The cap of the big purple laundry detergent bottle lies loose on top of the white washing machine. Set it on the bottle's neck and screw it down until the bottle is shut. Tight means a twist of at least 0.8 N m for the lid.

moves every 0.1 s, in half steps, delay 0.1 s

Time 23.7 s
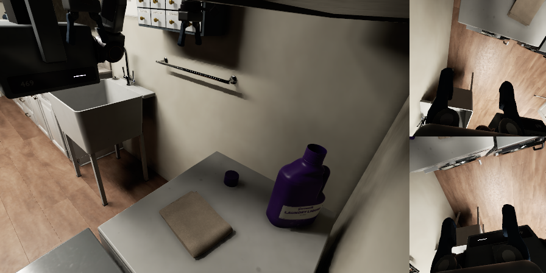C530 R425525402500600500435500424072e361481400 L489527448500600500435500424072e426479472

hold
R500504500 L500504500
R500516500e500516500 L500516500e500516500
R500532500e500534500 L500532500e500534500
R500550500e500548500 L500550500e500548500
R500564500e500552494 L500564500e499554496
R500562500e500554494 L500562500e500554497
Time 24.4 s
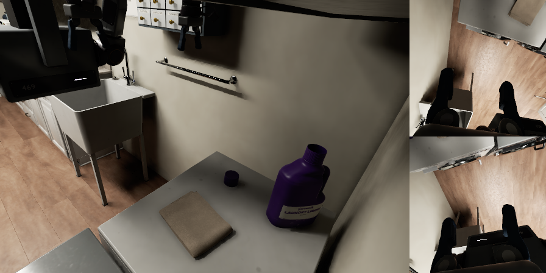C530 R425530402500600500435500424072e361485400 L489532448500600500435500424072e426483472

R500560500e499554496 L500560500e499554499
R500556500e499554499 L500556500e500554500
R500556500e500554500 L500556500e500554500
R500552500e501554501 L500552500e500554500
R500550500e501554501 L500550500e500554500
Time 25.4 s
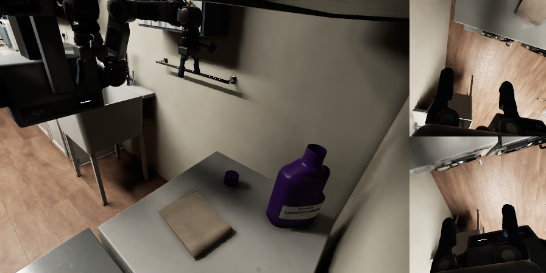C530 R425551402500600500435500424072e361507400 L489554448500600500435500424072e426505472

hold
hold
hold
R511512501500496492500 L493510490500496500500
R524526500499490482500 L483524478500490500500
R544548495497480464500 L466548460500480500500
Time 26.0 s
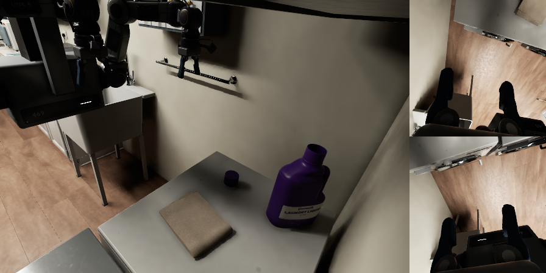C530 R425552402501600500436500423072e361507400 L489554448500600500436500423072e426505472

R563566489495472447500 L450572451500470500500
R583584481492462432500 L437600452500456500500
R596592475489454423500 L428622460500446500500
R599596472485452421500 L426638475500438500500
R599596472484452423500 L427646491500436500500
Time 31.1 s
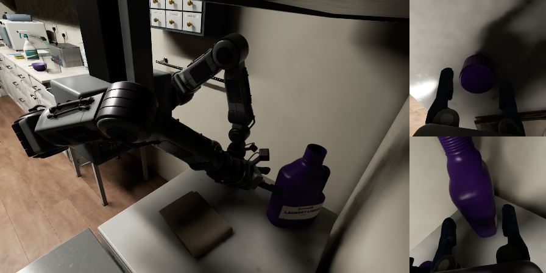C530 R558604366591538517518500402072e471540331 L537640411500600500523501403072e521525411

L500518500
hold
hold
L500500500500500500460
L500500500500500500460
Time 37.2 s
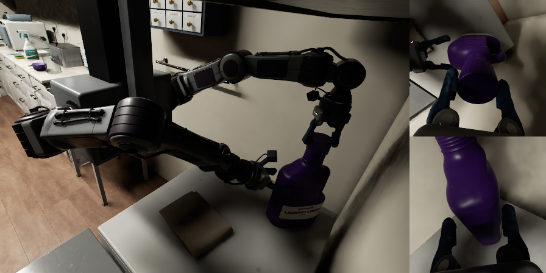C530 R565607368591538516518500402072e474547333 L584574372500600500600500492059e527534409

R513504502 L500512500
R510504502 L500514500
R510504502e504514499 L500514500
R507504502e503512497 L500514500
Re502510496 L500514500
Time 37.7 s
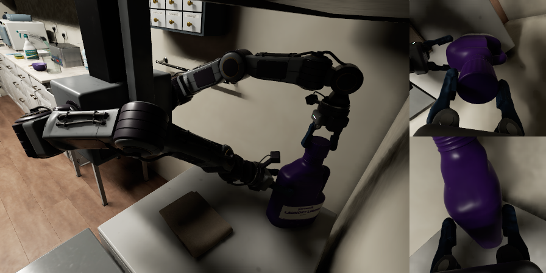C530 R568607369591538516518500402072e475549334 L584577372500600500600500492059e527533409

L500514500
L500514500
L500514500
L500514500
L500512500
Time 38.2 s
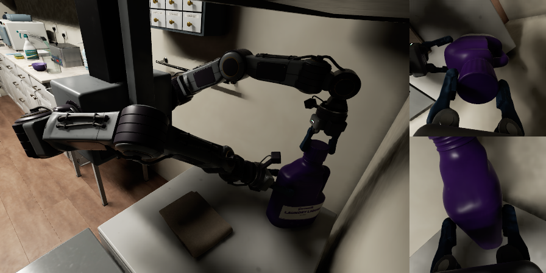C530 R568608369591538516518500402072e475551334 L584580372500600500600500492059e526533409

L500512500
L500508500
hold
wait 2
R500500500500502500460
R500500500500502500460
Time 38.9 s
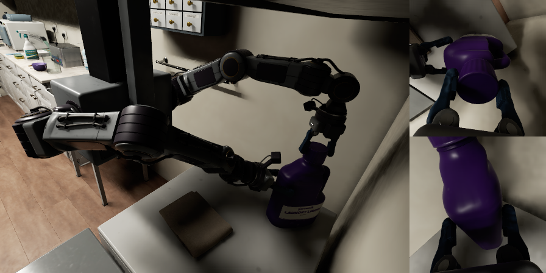C530 R568608369591538516518500402072e475551334 L584581372499600500600501492059e527533409

R500500500500500500460
hold
R500500500
hold
hold
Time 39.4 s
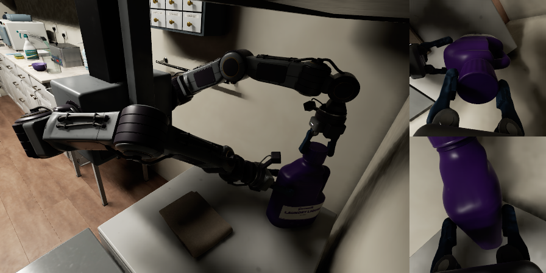C530 R568608369591538516517500402071e475551334 L584581372499600500600501492059e527533409

hold
hold
hold
L500504500500512500500
L500504500500534500500
L500506500500566500500
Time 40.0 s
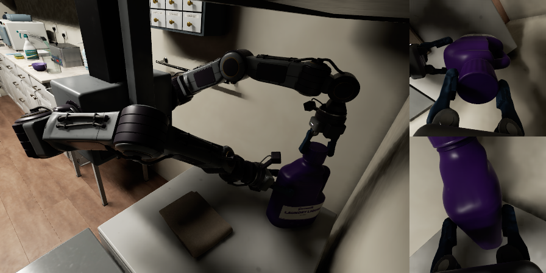C530 R568608369591538517518500402070e475551334 L584581372499600500600501491059e527533409

L500506500500594500500
L500506500500616500500
L500506500500630500500
L500506500500638500500
L500506500500642500500
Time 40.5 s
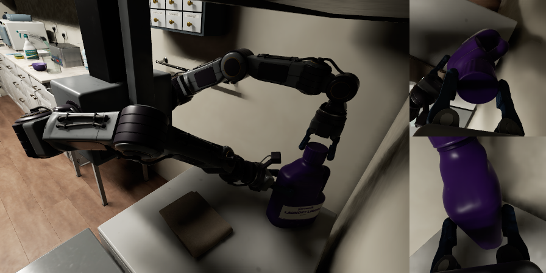C530 R568608369591538517518500402070e475551334 L584581372499600500574501433059e528533411

L500506500500642500500
L500506500500644500500
L500506500499644501500
L500506500499644501500
L500506500500642500500
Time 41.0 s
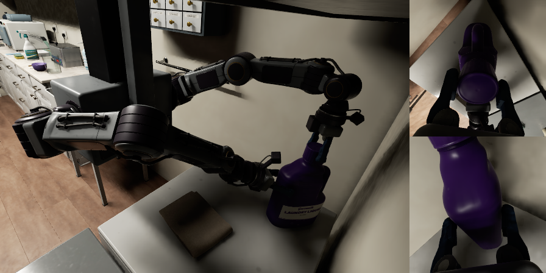C530 R568608369591538517518500402070e475551334 L584582372500600500471500404059e532538412

L500506500500642500500
L500506500500642500500
L500506500499644501500
L500506500499644501500
L500506500500644500500
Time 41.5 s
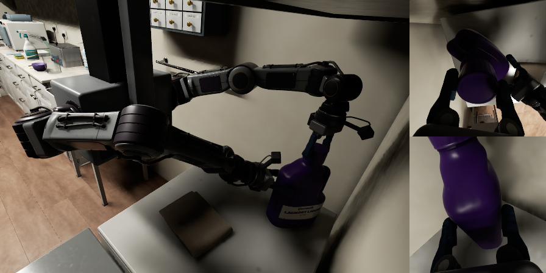C530 R568608369591538517518500402070e475551334 L584582372500600500406500465059e535544413

L500506500500642500500
L500506500500642500500
L500506500501640501500
L500508500501634501500
L500508500500622500500
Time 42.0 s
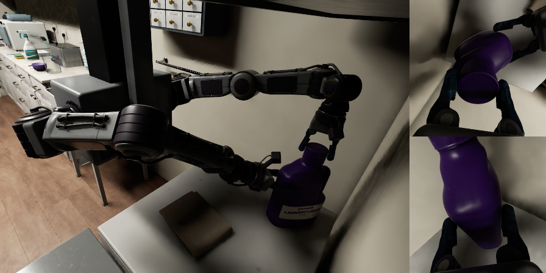C530 R568608369591538517518500402070e475551334 L584582372500600500422500562059e536548412

L499508501500608500500
L499508501500594500500
L499508501501580501500
L500508500501566501500
R503500497499502499460 L499508501500556500500
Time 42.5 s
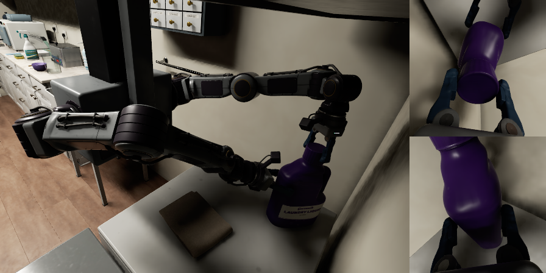C530 R567608369591537517518501402067e475550334 L584582372500600500489500599059e536550412

R504500496499500499490 L497510500500546500500
R506500495500500500490 L497510503501538501500
R507500493500500500490 L499510501503532500500
R507500493500500500490
L497510503
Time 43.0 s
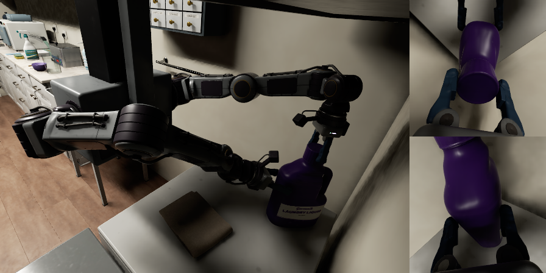C530 R567608370591537516517501401065e475550334 L584582371500600500511500599059e536550412

hold
hold
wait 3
L497510503501512501514
hold
hold
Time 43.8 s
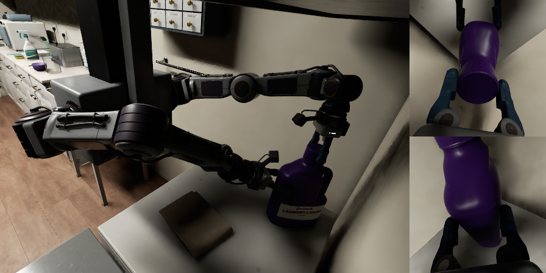C530 R567608370591537516517501401064e475550334 L584582371500600500513500599059e536550412

hold
hold
R504502502499500501490
R501502501499500501516 L500494500
L500486500
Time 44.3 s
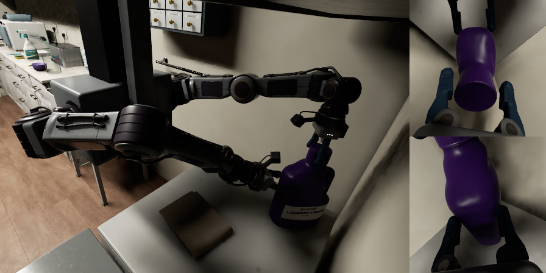C530 R568608369591537516517500401056e475550334 L584583372499600500518500598072e537550412

L500470500e493476501
R500500500 L499454501e489462502
L488446508e484440512
L471448521e480424526
R490496498 L452460536500500497500
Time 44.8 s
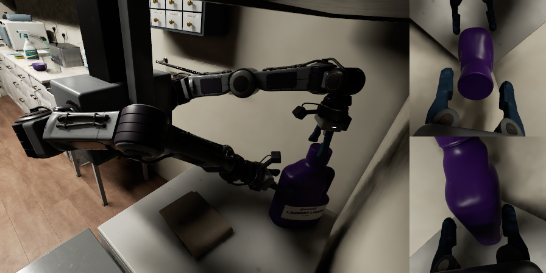C530 R568608369591538516517500401072e475550334 L583577372499600500518500598072e535545413

R472490496 L436474548
R445478490 L430486553e452416519
R417468484 L430494551501500504500e438422497
R407462482 L440496544e430434480
R417466484 L455496533500498506500e436450477
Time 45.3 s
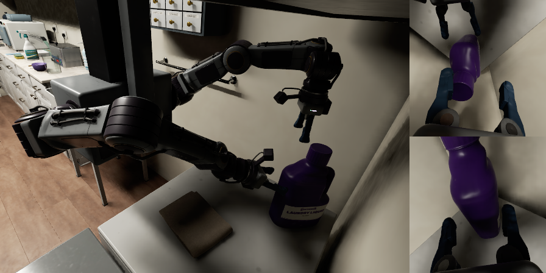C530 R560605368591538516517500401072e472544330 L572571380502600500519500598072e527527417

R442476490 L471496524e454468482
R469486496 Le475484490
hold
hold
hold
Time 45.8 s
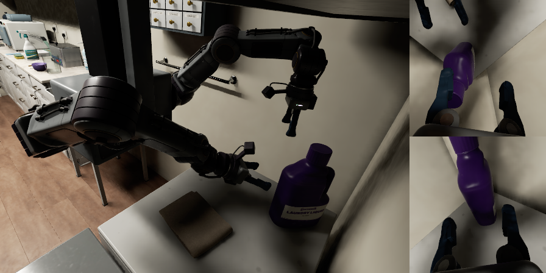C530 R549600365591538516517500401072e466536325 L566571385500600500518500598072e518520414

hold
hold
hold
hold
hold
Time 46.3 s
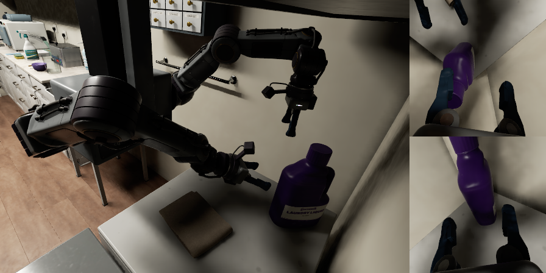C530 R548600365591538516517500401072e466536325 L566571385500600500518500598072e518520414

hold
hold
hold
hold
hold
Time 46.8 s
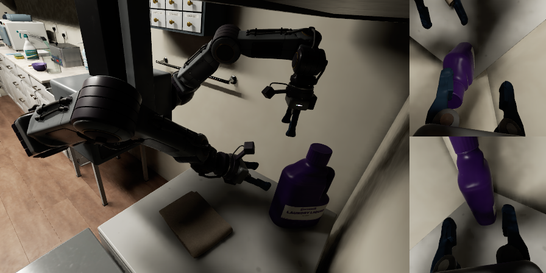C530 R548600365591538516517500401072e466536325 L566571385500600500518500598072e518520414

done
